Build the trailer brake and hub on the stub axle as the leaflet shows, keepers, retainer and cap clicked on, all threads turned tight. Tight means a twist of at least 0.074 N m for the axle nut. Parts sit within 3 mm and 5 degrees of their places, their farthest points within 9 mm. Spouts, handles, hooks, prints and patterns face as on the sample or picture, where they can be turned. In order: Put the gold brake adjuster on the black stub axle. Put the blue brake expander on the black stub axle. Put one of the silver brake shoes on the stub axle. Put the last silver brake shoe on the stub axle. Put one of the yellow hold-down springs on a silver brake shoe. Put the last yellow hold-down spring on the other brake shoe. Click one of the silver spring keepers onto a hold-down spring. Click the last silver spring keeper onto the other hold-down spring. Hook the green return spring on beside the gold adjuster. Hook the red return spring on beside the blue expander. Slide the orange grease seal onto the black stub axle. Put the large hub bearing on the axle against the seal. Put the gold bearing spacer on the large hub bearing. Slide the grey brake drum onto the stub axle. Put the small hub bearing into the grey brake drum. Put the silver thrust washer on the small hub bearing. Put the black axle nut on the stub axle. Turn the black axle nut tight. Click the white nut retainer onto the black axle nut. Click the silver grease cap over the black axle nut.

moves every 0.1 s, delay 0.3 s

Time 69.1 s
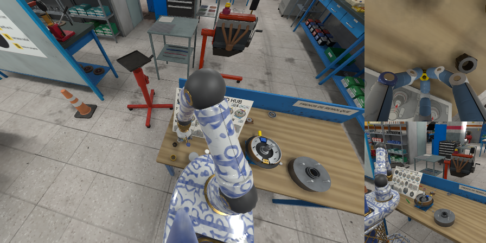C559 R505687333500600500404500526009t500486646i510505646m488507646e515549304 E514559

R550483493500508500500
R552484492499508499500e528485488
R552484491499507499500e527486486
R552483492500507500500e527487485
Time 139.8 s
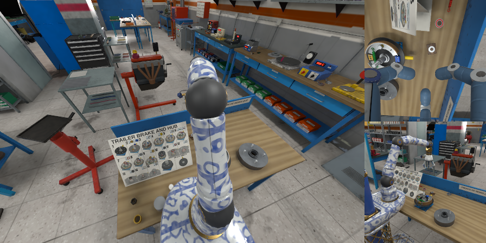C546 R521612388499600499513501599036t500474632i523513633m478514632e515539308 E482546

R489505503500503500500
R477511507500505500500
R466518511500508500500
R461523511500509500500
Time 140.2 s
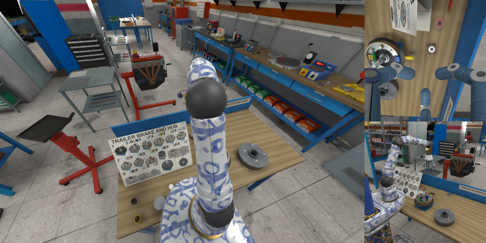C546 R521612388499600499513501599036t500474632i523513633m478514632e515539308 E482546

R459528510500510500500
R459532509501511500500
R462536508501511500500
R465538506501511500500
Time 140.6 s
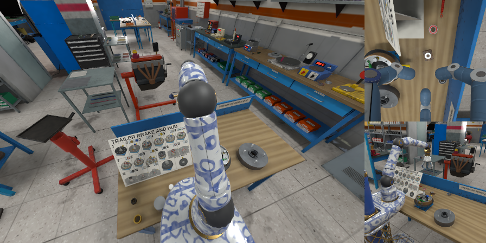C546 R508619392499600499523501597036t500474632i523513633m478514632e510543312 E482546

R468540505501510500500
R469542503501510500500
R472544501500511501500
R474546500500511501500
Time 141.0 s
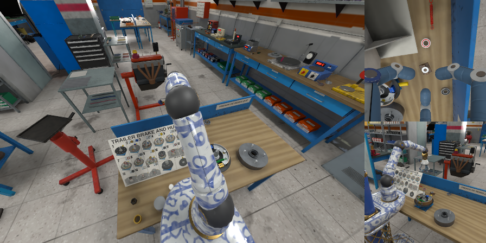C546 R492634395500600499538501592036t500474632i523513633m478514632e501550318 E482546

R476547500501510500500
R477547499501510500500
R478546499501511500500
R478546499501511500500
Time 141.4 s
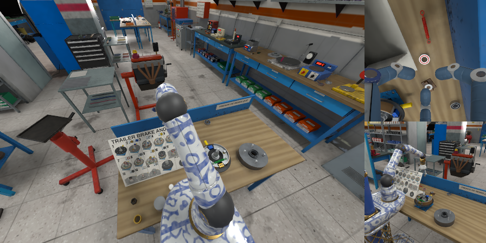C546 R480652396500600499552501585036t500474632i523513633m478514632e493558323 E482546

R478545499501510500500
R479543499501509501500
R484537499501507501500
R490528499500504501500
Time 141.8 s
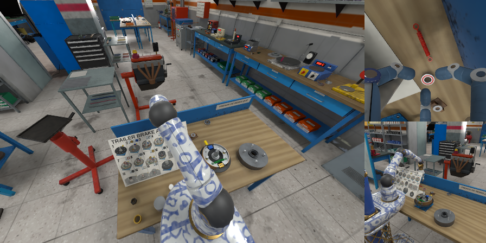C546 R471672396501600499565500576036t500474632i523513633m478514632e485570327 E482546

R496515499
hold
R501500500501500500500
hold
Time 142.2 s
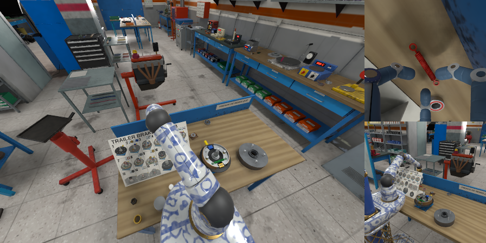C546 R464687396500600499572500569036t500474632i523513633m478514632e480580330 E482546

hold
R500507499e496505500
R500514498
R500517498
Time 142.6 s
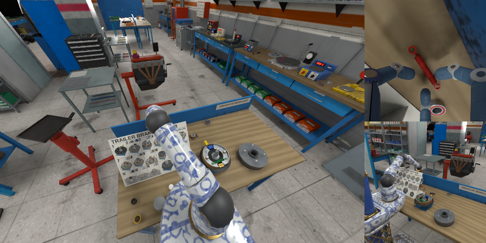C546 R464689396500600500573500569036t500474632i523513633m478514632e479581330 E482546

R500515499
R500509500
R500503500
hold
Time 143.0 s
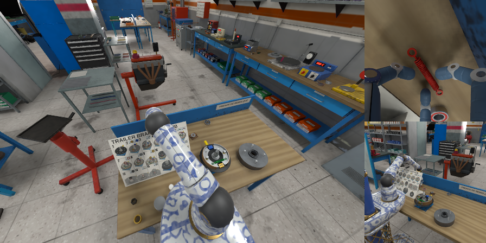C546 R464694395500600500573500569036t500474632i523513633m478514632e478584331 E482546

Rt500503500i498499500m502498500
Rt500506500i496498500m504497500
hold
Ri496498501m504498501
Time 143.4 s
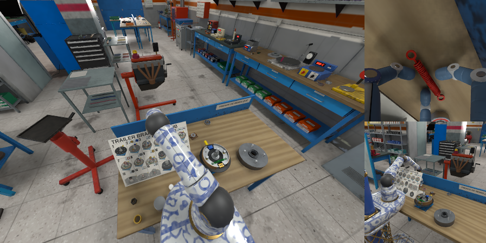C546 R463696395500600500573500569036t500474632i522513632m478514632e478585332 E482546

Rt500502501i496498501m504498501
Rt500502501i496498501
Rt500503500i496497500m504498500
Rt500504500i496497500m504497500
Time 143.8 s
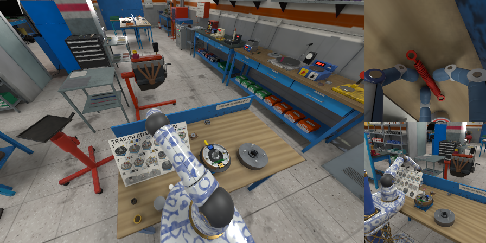C546 R463696395500600500573500569026t500480632i518511632m482511632e478585332 E482546

Rt500504500i500499500m504497500
Rt500504500m499500500
Rt500500499i497498498m502499498
Rt500502498i492496496m506497496
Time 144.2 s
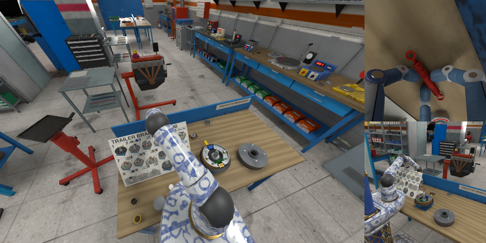C546 R463696396500600500573500569019t500482633i515509633m485508633e478585332 E482546

Rt500505496i489493493m511495493
Rt500506496i488493493
Rt500507496m510496494
Rm509498496
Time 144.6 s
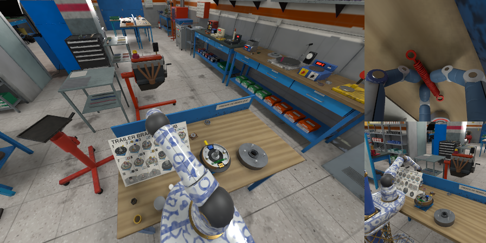C546 R463696395500600500573500569016t500484632i514508632m486507632e478585331 E482546

Rt500505497
hold
hold
R501486500
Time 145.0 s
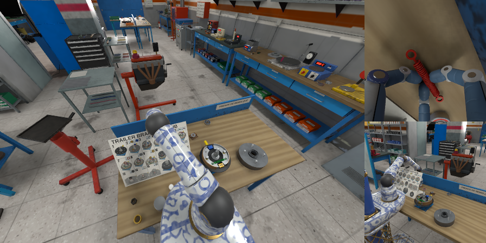C546 R463696395500600500573500569012t500486631i514508632m488505631e478585331 E482546

R503470500i489493493m509500496
R510457501i488493492
R518452502499499500500
R530454503t500504498i488493492
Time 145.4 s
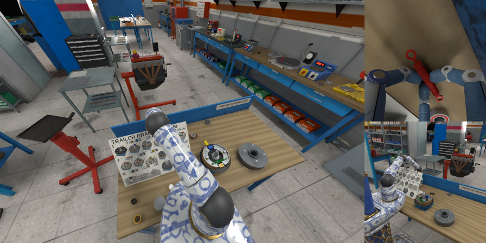C546 R464692395500600500573500569012t500486631i514508632m489504631e478584331 E482546

R540460503500499499500
R547468503500498499500
R551474504
R553477505499499500500
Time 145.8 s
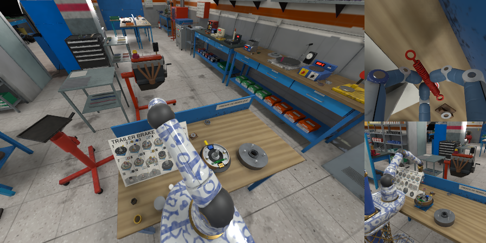C546 R473674396500600500572500569012t500486631i514508632m489505631e484571328 E482546

R554477504
R554477503500499499500
R553478502500499499500m509501496
R553478500e522489498
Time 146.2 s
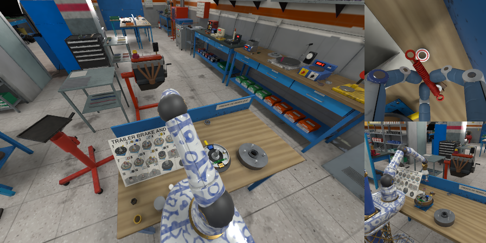C546 R494663397500600500570500571012t500486631i514508632m489505631e494561326 E482546

R553478495499499500500e521488496
R552478489t500505497i488494493m508496494
R551478484500498499500
R547480475
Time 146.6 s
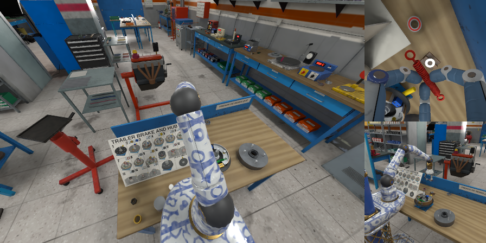C546 R517653397500600500569500572012t500486631i515508632m489505631e505555326 E482546

R542482467m508498495
R535485459499499500500i489493492
R529489453
R524497449499499499500m508500496
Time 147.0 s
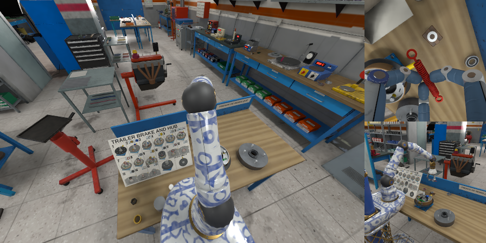C546 R537645389500600501568499574011t500486631i514508632m489503630e514547320 E482546

R520507449499499499500
R516523455
R513537464499499500500
R509547477
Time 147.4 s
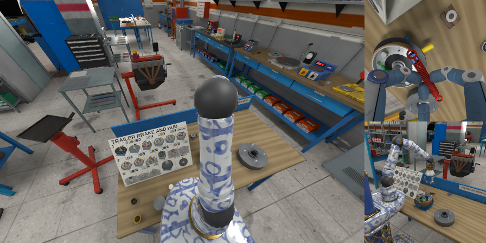C546 R548642369500600501566499575011t500486631i514508632m489503630e520538307 E482546

R505550488500499499500
R502543494500499499500
R500532497
R500517499
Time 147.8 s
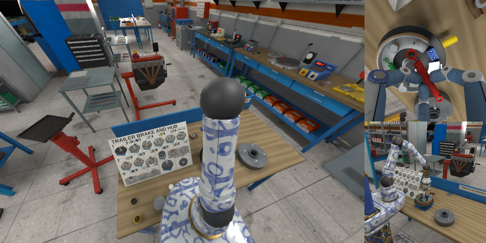C546 R553658356500600500565500576011t500486631i514508632m489503630e524537305 E482546

R500506500
hold
hold
R500500501500499501500i489492492m508501496
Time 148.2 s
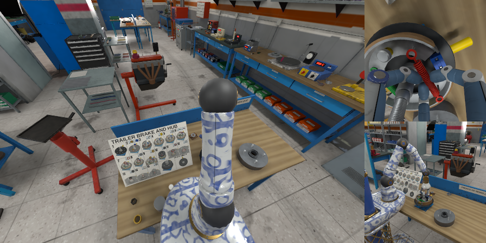C546 R553670355501600500565499576011t500486631i514508632m489503630e524542315 E482546

R500502501499498502500
R500503500499497502500
R500504500
R499505500
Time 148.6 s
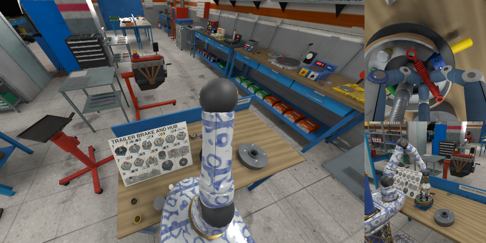C546 R553670355500600500564500577011t500486631i514508632m489504630e525542315 E482546

R500505500
R500505500
R500505500
R500505500
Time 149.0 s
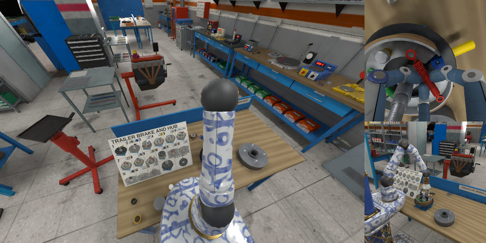C546 R553672355499600499562501578011t500486631i514508632m489504630e526543317 E482546

R500505500
R500505500
R500505500m508502498
R500504500
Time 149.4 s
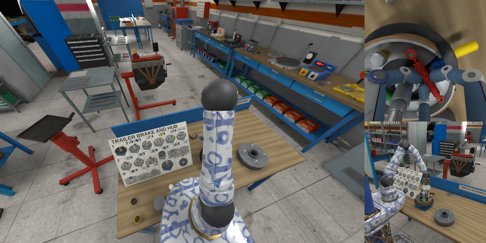C546 R553674355499600499562501578011t500486631i514508632m489504630e527544318 E482546

R500499500
hold
hold
hold
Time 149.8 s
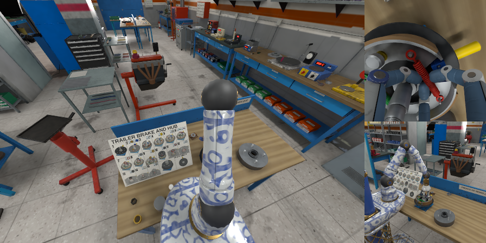C546 R553676355499600500563501578011t500486631i514508632m489504631e527545320 E482546

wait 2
Rt500503498i491494494m506500497
Rt500501499i497498498m502500499
Rt500499500i501500500m499500500
Rt500499500i501500500m499501500
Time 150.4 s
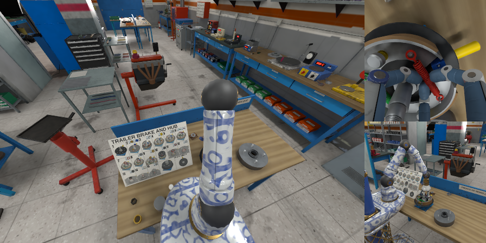C546 R553675355499600499563501578011t500486631i515508633m489504631e527545319 E482546

Rt500498500i501501500m498502500
Rt500497500i501501499m498502500
Rt500496500i502501499m497503500
Ri503501499m497503500
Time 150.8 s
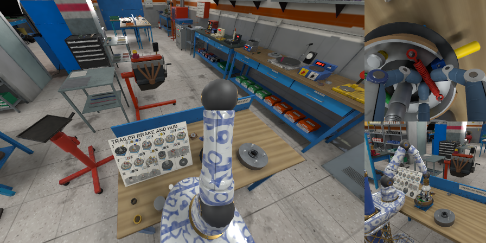C546 R553675355499600499563501578015t500485631i517509633m488504631e527545319 E482546

Rt500499500i501500500m498502500
Rt500499501m497503501
Ri499500500
hold
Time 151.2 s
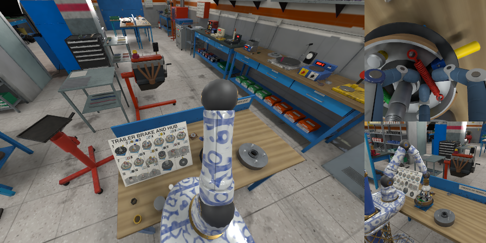C546 R553675355499600499563501578021t500481631i519510632m485507631e527545319 E482546

hold
R499496500
R499491499t500499500
R500480499
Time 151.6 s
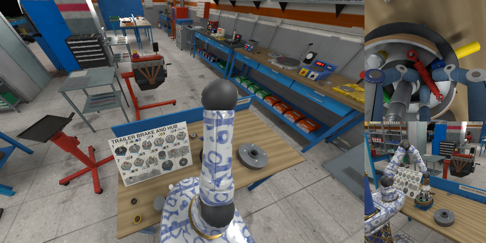C546 R553675355499600499563501578024t500480632i518510633m483509632e527545319 E482546

R499469500500498500500t500497501i502501500m497502501
R495458499500492500500t500492501i507504500m492505501
R489451497500486500500t500487503i511507503m488508503
R479451494500483500500t500486506i515509509m485509509
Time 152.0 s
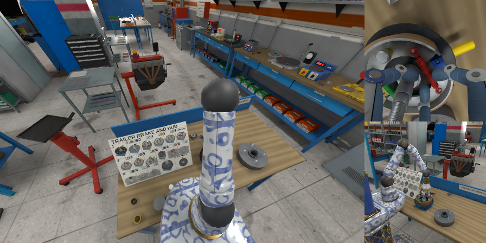C546 R553669355499600500562501578024t500480632i518510633m483509632e526543316 E482546

R469456491499482500500t500488509i512507510m488507510
R459466489499482500500
R451476486499482500500t500496504
R446486484500482500500t500497502
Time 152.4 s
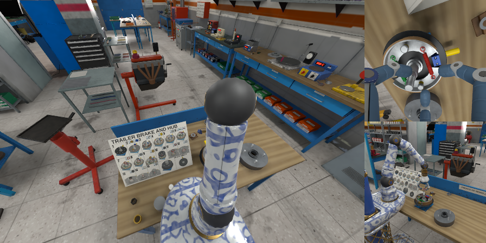C546 R546650353499600500546500589053t500466637i530517638m470517638e525534299 E482546

R445493484500482501500
R445496484499482501500t500500499
R444497484499482501500t500500499
R444498484500482501500
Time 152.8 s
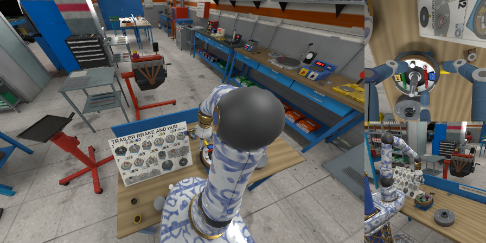C546 R526641348500600500521500598065t500460643i535520643m465520643e526530284 E482546

R444498483500482501500
R444497483499482501500
R444497483499482501500
R444498484500482501500
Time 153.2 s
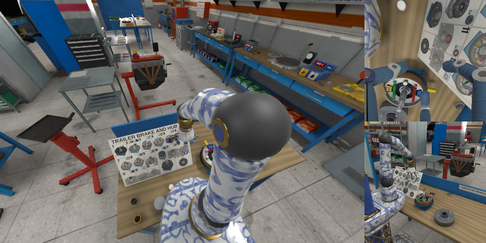C546 R504640341500600500496500600065t500460642i535520643m465520643e525530279 E482546

R444498484500482501500
R444498483499482501500
R444498483499482501500
R444498483500482501500
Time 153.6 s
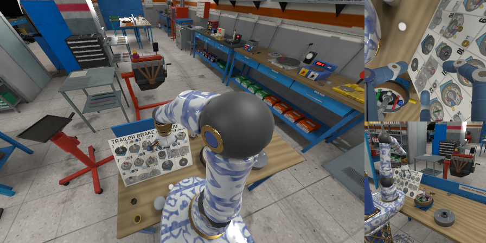C546 R481638335500600500470500595065t500460642i535520643m465520643e520530280 E482546

R444498484500482501500
R445498484500482501500
R445498484500482501500
R445497483500482501500
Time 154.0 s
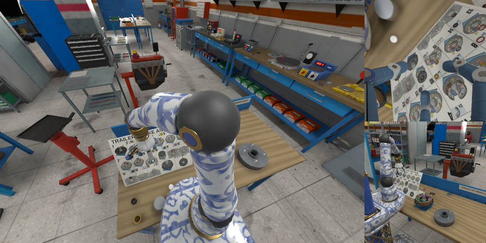C546 R458637328501600500447500585065t500460642i535520643m465520643e512532283 E482546

R445497483499482501500
R445498484499482501500
R445498484500482501500
R445498483500482501500
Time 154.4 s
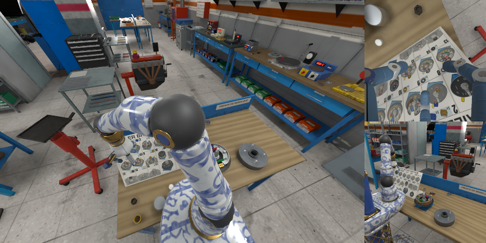C546 R435636322501600500427500568065t500460642i535520643m465520643e500536287 E482546

R446498483500482501500
R447498485500482501500e464526500
R450497485500483501500
R458498487500486501500
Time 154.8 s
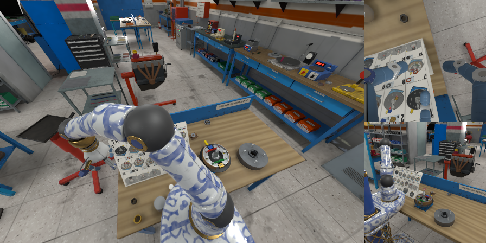C546 R412635315501600499411501546065t500460642i535520643m465520643e485544291 E482546

R468499491500490501500
R482499495501494501500
hold
R500499500500500501500
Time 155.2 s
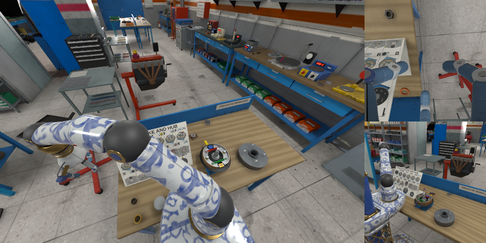C546 R393634310501600499403501526065t500460642i535520643m465520643e471556291 E482546

R501500500
hold
B499501499
B498503497
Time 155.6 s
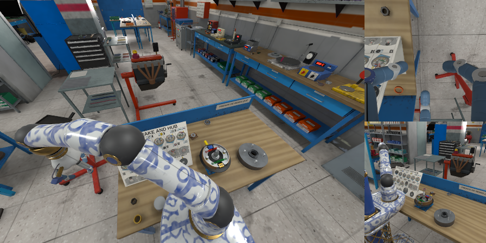C546 R389634309500600500403500522065t500460642i535520643m465520643e467559291 E482546

B496505495
B494507494
B493510492
B491512489
